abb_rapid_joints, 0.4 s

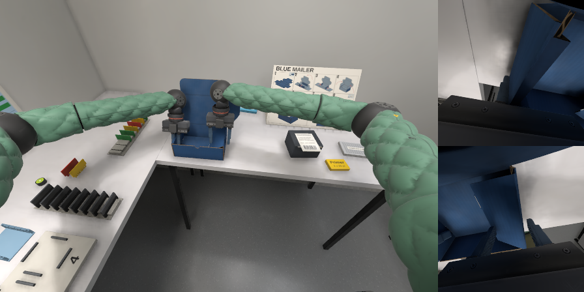R joints 77 36 -84 100 94 -94 76, 737 -90 869, -25 6 -97, -22 -97 0, 66. L joints 82 30 -95 87 101 -99 44, 766 104 826, -42 11 -90, -25 -97 0, 9. Torso joints 627. Base. Head -7 42. Camera 147 -11 1392, 73 -9 -68, -13 -99 0
T_ROB_R: MoveAbsJ [77.3,36.1,-83.6,99.7,93.6,-93.6,76.4], vmax, fine, tool0;
T_ROB_R: g_MoveTo 65.8;
T_ROB_L: MoveAbsJ [82.0,30.0,-94.8,87.4,100.6,-99.1,43.8], vmax, fine, tool0;
T_ROB_L: g_MoveTo 9.2;
Set_torso [627.2];
Set_base [0.0,0.0,0.0];
Set_head [-7.3,42.4];

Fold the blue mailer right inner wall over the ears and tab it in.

T_ROB_R: MoveAbsJ [73.8,37.0,-82.9,98.0,101.7,-96.1,74.4], vmax, fine, tool0;
T_ROB_R: g_MoveTo 22.1;
T_ROB_L: MoveAbsJ [81.7,29.4,-95.1,85.9,102.2,-100.7,43.5], vmax, fine, tool0;
T_ROB_L: g_MoveTo 6.3;
Set_torso [626.3];
